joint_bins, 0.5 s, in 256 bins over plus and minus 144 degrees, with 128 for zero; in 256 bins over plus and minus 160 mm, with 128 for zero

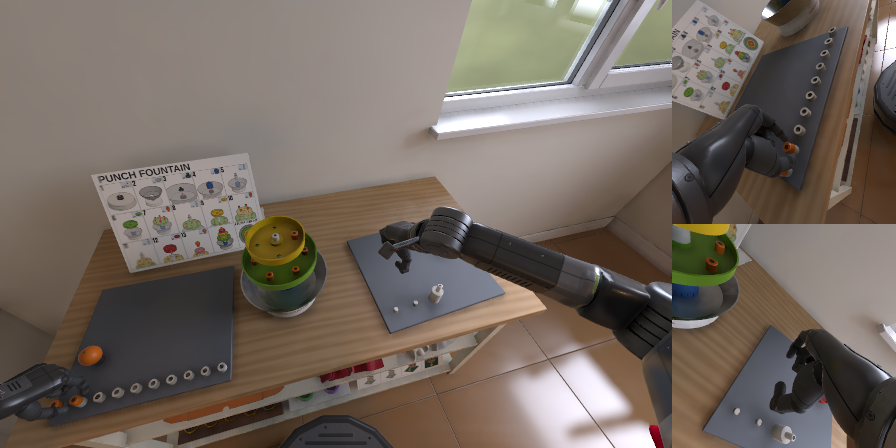R joints 55 45 -70 110 40 -64 45, 474 -138 918, 0 0 -100, 94 35 0, 25, tips 16 19 106, 16 75 107, 6 44 74, -10 41 66, -21 39 60. L joints -37 40 41 87 88 -68 -74, 200 555 793, 0 0 -100, -86 51 0, 13, tips 15 -27 125, 15 -66 126, 7 -44 74, -10 -40 66, -21 -39 60. Torso joints 367. Base. Head 0 46. Camera 72 2 1460, 69 0 -72, 0 -100 0

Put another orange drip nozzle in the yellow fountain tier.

128 128 128 128 128 128 128 68 128 128 128 128 128 128 128 128 128 128 128 128 128 128 128 128 128 128 128 128 128 128 0 128 123 127 129 135 126 128 128 128 128 128 128 128 128 128 128 128 128 128 128 128
